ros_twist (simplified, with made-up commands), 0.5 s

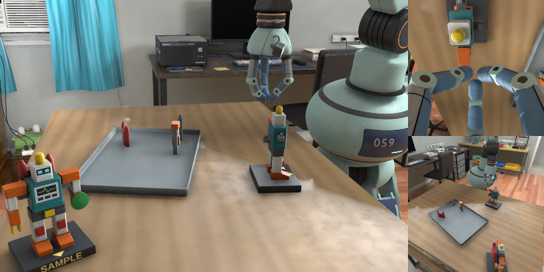R 188 -401 190, 1 0 -100, -58 -82 0, 7, tips 0 -13 145, 9 5 144, -10 5 144. Base. Camera 1053 -667 423, -93 14 -35, 14 99 1

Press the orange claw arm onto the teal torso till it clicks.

twist: {linear: {x: -0.137, y: -0.188, z: -0.048}, angular: {x: 0.01, y: -0.01, z: -0.14}}
gripper: {position: 0.043}
thumb: {thumb_x: 0.000, thumb_y: -0.011, thumb_z: 0.001}
index: {index_x: 0.003, index_y: 0.002, index_z: 0.000}
middle: {middle_x: -0.001, middle_y: 0.002, middle_z: 0.000}
cmd_vel: {linear: {x: 0.000, y: 0.000}, angular: {z: 0.000}}
